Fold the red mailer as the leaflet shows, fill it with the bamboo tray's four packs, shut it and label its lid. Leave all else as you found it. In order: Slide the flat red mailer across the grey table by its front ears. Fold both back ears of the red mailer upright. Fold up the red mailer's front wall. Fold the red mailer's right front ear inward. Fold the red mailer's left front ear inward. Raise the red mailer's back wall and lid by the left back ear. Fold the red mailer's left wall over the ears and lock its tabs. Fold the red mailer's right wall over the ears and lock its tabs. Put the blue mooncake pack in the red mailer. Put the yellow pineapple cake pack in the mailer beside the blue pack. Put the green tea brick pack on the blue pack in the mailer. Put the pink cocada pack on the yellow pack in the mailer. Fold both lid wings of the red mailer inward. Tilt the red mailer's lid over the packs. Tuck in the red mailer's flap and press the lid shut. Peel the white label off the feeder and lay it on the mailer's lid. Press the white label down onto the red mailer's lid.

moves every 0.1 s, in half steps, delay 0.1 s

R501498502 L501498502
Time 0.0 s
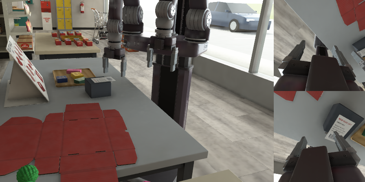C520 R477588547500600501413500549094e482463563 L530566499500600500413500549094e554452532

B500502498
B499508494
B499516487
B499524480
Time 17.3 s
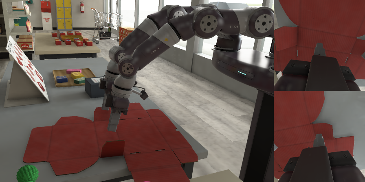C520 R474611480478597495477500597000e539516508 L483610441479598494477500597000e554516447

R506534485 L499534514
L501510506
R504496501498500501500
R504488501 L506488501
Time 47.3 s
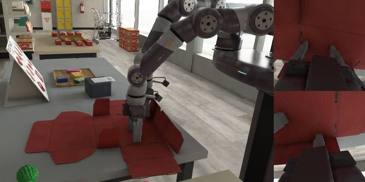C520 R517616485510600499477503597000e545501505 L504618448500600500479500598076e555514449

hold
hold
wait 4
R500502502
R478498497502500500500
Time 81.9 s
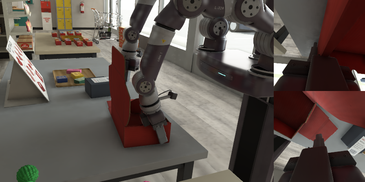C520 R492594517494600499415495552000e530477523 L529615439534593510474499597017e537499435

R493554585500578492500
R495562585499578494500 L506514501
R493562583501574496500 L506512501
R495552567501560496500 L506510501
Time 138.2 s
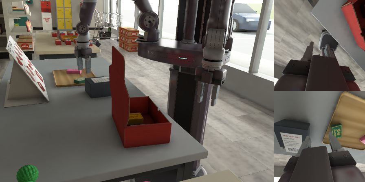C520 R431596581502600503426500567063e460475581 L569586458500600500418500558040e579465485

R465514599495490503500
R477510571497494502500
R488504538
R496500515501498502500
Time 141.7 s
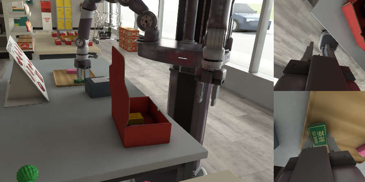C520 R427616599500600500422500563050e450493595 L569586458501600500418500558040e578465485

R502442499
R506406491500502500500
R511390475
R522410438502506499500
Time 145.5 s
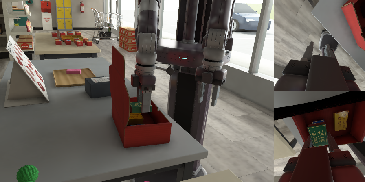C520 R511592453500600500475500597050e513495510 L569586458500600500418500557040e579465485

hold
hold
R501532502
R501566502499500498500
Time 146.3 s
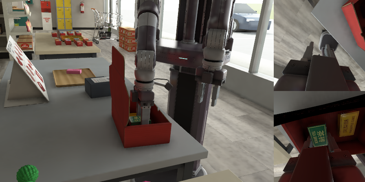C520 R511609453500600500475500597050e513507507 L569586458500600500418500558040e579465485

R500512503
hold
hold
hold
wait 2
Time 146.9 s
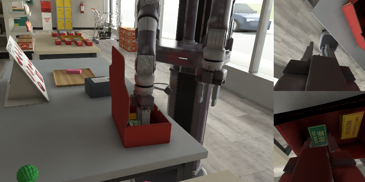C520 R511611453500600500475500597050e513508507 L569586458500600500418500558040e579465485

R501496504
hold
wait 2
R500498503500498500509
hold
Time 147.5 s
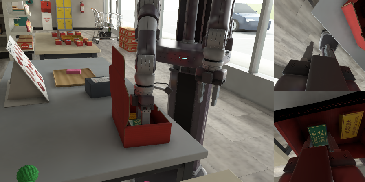C520 R511610453500600500475500597050e513508507 L569586458500600500418500558040e579465485

R500498503500500500500
hold
R500484503
R500458503
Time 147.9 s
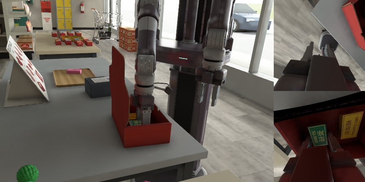C520 R511610453500600500474500597059e513507507 L569586458500600500418500557040e579465485

R498428511
R497404524502502499500
R494414553504504499500
R488452594507506500500
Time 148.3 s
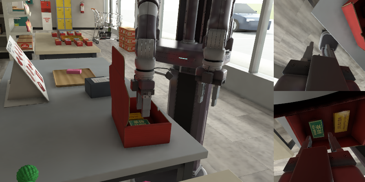C520 R511595456501600500475500597059e513496510 L569586458500600500418500558040e579465485

R486484622509506499500
R486496632510506497500
R484498634512508499500
R484500636512508499500
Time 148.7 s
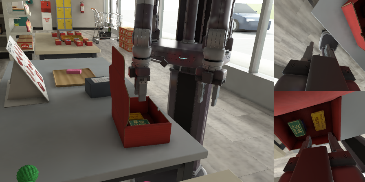C520 R508591484502600506480494598059e511478523 L569586458500600500418500558040e579465485

R480500634510508500500
R473498632509506499500
R464498629507506500500
R450500624506506501500
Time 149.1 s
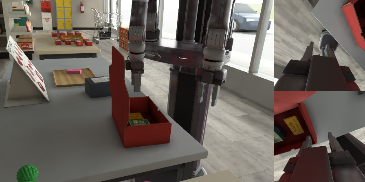C520 R502591511503599511485490598059e507470534 L569586458500600500418500558040e579465485

R439500617506506501500
R428500610503504500500
R419500604501502502500
R413500601500502503500
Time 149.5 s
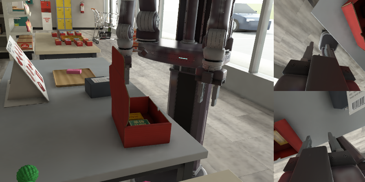C520 R488591533504599511488489599059e495467545 L569586458500600500418500558040e578465485

R410500598500504503500
R412500597500504503500
R410498598
R410498598501502504500
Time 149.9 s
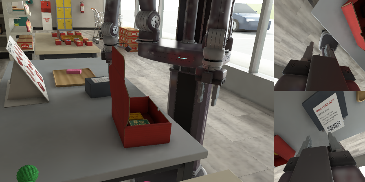C520 R469591553504600509490491599059e482466558 L569586458500600500418500558040e578465485

R409498596501502504500
R412498597500502503500
R411498600500504503500
R412500601
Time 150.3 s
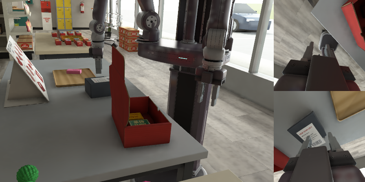C520 R451591572503600507493494600059e470467573 L569586458500600500418500558040e578465485

R415500602500502503500
R419502604500502503500
R424504608500504503500
R428506610
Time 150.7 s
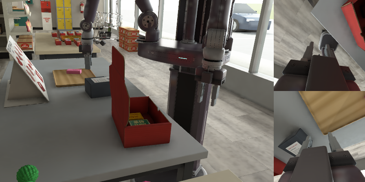C520 R434592593502600504495496600059e462472588 L569586458501600500418500558040e578465485

R431508610500502503500
R432508612500504503500
R435510612500504503500
R436510614500504503500
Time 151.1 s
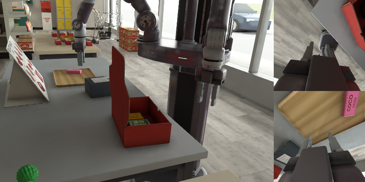C520 R419594615502600502497498600059e457480602 L569586458501600500418500558040e578465485

R436510614498504501500
R436510614498502501500
R444510601500502503500
R458508579500502503500
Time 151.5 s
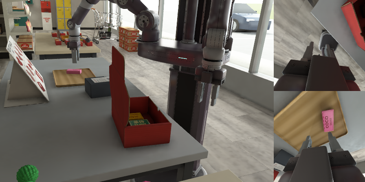C520 R407597636502600500499500600059e453490612 L569586458501600500418500558040e578465485

R475504552
hold
R499498506
hold
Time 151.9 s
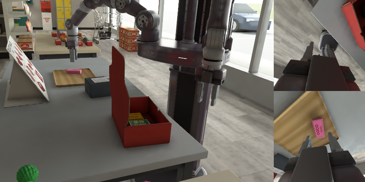C520 R402598644501600500499500600059e451498618 L569586458501600500418500557040e579465485

hold
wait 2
R503500498
hold
hold
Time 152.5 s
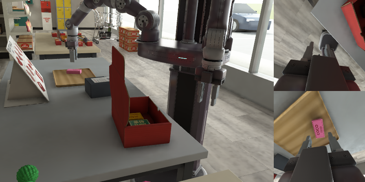C520 R402598644501600500499500600059e451498618 L569586458501600500418500558040e578465485

hold
R503532498498502501500
R505566497500502503500
R505572497
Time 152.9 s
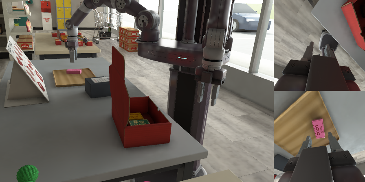C520 R403603644501600499500501600059e450503619 L569586458501600500418500558040e578465485

R502556499
R502544499
R502536499
R503520500
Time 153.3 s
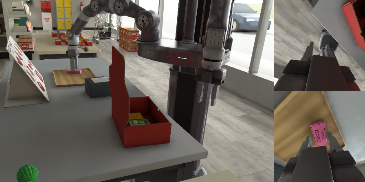C520 R403615643500600500500500600059e449511620 L569586458501600500418500558040e579465485

hold
hold
hold
R502498499
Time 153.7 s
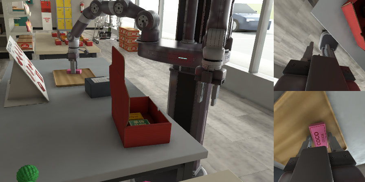C520 R403616644500600500500500600059e449512620 L569586458501600500418500557040e578465485

hold
R502498499500500500497
hold
R503498500500500500497
hold
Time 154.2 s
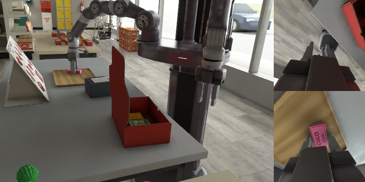C520 R403617643500600500500500600053e448512620 L569586458501600500418500558040e578465485

R503498500500500500497
hold
R502496499500500500497
hold
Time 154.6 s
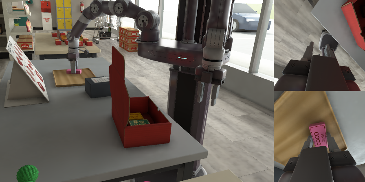C520 R403617644500600500500500600047e449512620 L569586458501600500418500557040e578465485

R502498499500500500497
hold
R503498500500500500497
hold
R502484499
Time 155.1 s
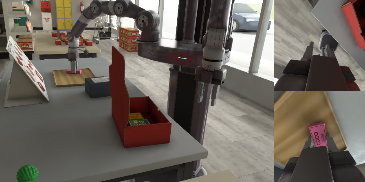C520 R403616643500600500500500600044e449512620 L569586458501600500418500557040e578465485

R502458499500500500497
R505426497
R509394489
R523396464
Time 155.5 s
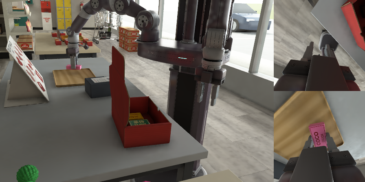C520 R403603642500600500500500600044e451500618 L569586459501600500418501557040e578465485

R542426428502498499500
R557460401503496498500
R563480389503496498500
R567490387502498499500
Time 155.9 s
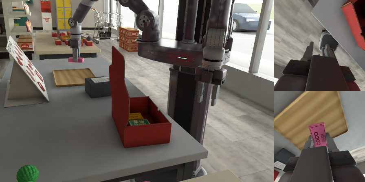C520 R414592624500600503498497600044e456482607 L569586458501600500418501557040e578465485

R568494385502498499500e516450437 Le501500502
R569496387502496499500
R571496389502496499500
R573496389500496497500
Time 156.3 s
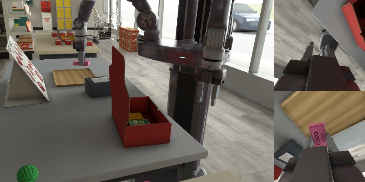C520 R426592604500600505496495600044e459474596 L569586458501600500418501557040e578465485

R577494391500496497500
R581496393502498499500
R585498395502498499500
R588500399500496497500
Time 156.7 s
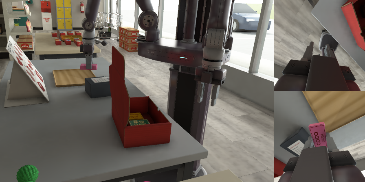C520 R444591579500600508494492600044e468468577 L569586458501600500418501557040e578465485

R590500402
R593500402500498497500
R594500404500498497500
R595500406499498498500
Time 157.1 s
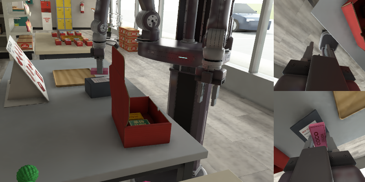C520 R462591559501599510492490599044e479466562 L569586458501600500418501557040e578465485

R595500406499498498500
R595500406500496497500
R595500406
R594500404499498496500
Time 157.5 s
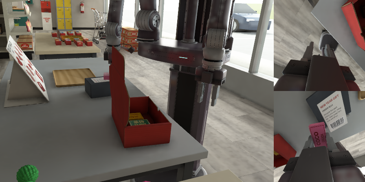C520 R481591539501599512490488599044e492466548 L569586458501600500418500557040e578465485

R591500404499496496500
R582500398498496497500
R572500390495494496500
R556500382493492497500
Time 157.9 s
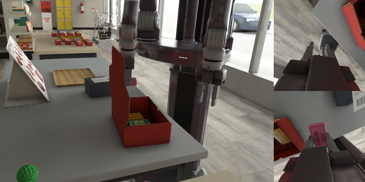C520 R498591518501599513487488598044e504469537 L569586458501600500418500558040e578465485

R537500373489490498500
R519502368487490499500
R507502368486488500500
R497500382486490500500
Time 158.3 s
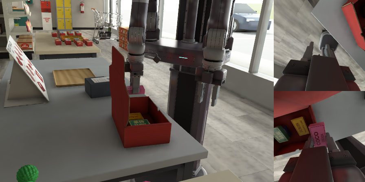C520 R503592491500600506479494598044e508476526 L569586458501600500418500558040e579465485

R496498407487492499500
R497498441490494500500
R499498474
R500498493
